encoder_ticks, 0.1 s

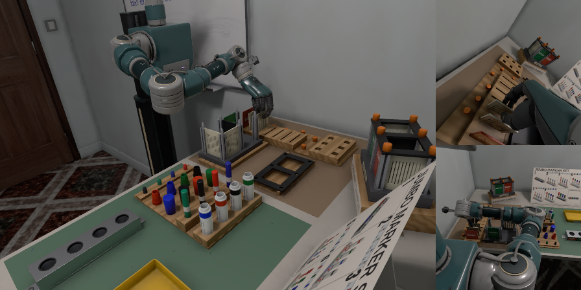R joints 75 16 -84 113 40 -99 90, 478 96 89, 1 1 -100, 100 1 1, 15, tips 15 32 125, 24 62 126, 6 62 125, -10 41 66, -21 39 59. Torso joints 649. Base. Camera 1071 -715 490, -64 62 -46, 72 69 -8
2906,2228,1093,3337,2501,925,3069,15,15,32,125,24,62,126,6,62,125,-10,41,66,-21,39,59,649,0,0,2048

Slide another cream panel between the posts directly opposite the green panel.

2905,2228,1093,3338,2501,925,3069,15,15,32,125,24,62,126,6,62,125,-10,41,65,-21,39,59,649,0,0,2048
